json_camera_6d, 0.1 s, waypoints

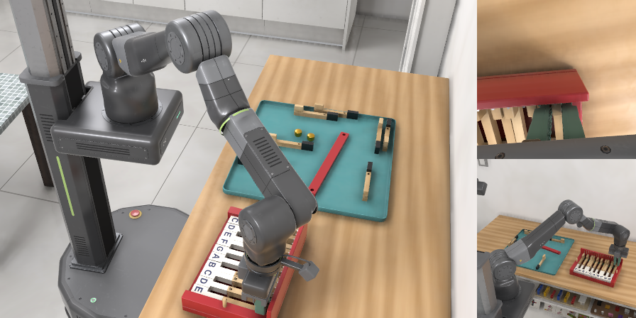R 46 283 1088, 0 78 63, -34 59 -73, 11. Base. Camera 965, -1 -78 -63
{"arm": {"position": [0.046, 0.283, 1.088], "rotation": [0.939, 0.213, -0.269, -0.343, 0.595, -0.727], "gripper": 0.011}, "base": [0.000, 0.000, 0.000]}

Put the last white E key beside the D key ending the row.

{"arm": {"position": [0.047, 0.283, 1.089], "rotation": [0.939, 0.214, -0.268, -0.343, 0.595, -0.727], "gripper": 0.016}, "base": [0.000, 0.000, 0.000]}
